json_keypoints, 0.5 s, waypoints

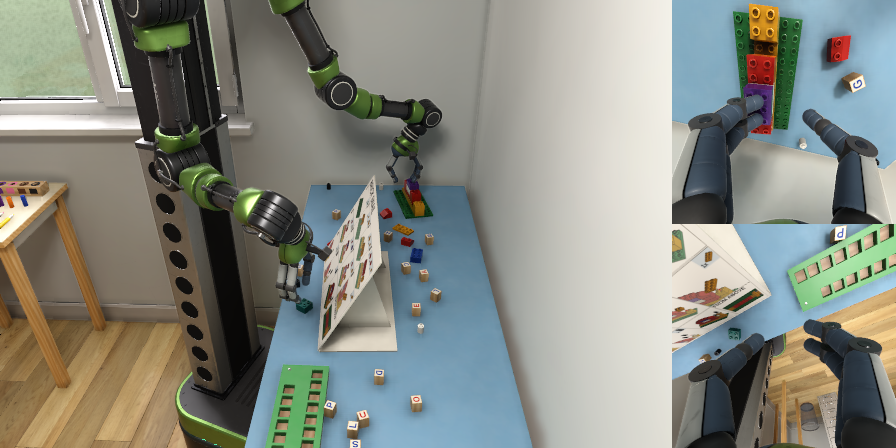R 359 -266 957, 0 0 -100, 0 -100 0, 43, tips 0 -31 145, 12 30 147, -12 30 147. L 337 529 843, 1 0 -100, -85 -53 0, 44, tips 0 30 146, 12 -31 148, -12 -31 148. Base. Camera 841 -1066 1693, -37 77 -53, 91 42 -3
{"right": {"points": [358.5, -266.0, 1077.1, 358.7, -234.1, 957.1, 358.9, -297.5, 957.0], "thumb": [0.0, -30.9, 145.5], "index": [11.5, 29.6, 146.8], "middle": [-11.5, 29.6, 146.7]}, "left": {"points": [336.6, 529.3, 963.2, 310.5, 512.0, 843.1, 364.5, 545.7, 843.3], "thumb": [0.0, 29.7, 145.7], "index": [11.5, -30.8, 148.3], "middle": [-11.5, -31.2, 148.5]}, "base": [0.0, 0.0, 0.000]}

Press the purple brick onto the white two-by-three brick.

{"right": {"points": [358.3, -266.0, 1076.8, 358.6, -233.6, 956.9, 358.8, -297.9, 956.8], "thumb": [0.0, -31.1, 145.5], "index": [11.5, 30.5, 147.0], "middle": [-11.5, 30.5, 147.0]}, "left": {"points": [338.5, 533.2, 969.7, 317.4, 517.1, 848.7, 369.7, 549.8, 851.0], "thumb": [0.0, 29.3, 145.7], "index": [11.5, -28.7, 147.2], "middle": [-11.5, -29.1, 147.4]}, "base": [-0.1, 0.0, 0.000]}
